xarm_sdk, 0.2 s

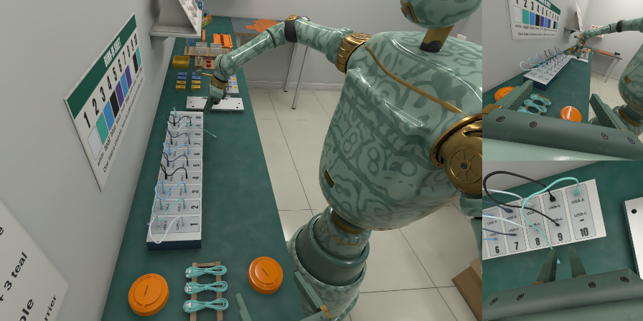R 485 -484 125, 36 2 -93, -3 -100 -4, 23. L 408 312 227, 22 -95 -20, -97 -23 -1, 110. Base. Camera 532 495 717, -17 -73 -66, -99 15 9
right.set_servo_cartesian([485.0, -483.9, 124.7, -177.8, -21.3, -2.5])
right.set_gripper_position(179)
left.set_servo_cartesian([408.4, 312.0, 227.3, -177.4, -78.2, -79.4])
left.set_gripper_position(850)
base.move(0.0, 0.0, 0.0)

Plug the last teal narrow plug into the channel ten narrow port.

right.set_servo_cartesian([456.3, -455.3, 95.9, -176.9, -8.8, -1.2])
left.set_servo_cartesian([408.3, 312.2, 227.3, -177.4, -78.2, -79.4])
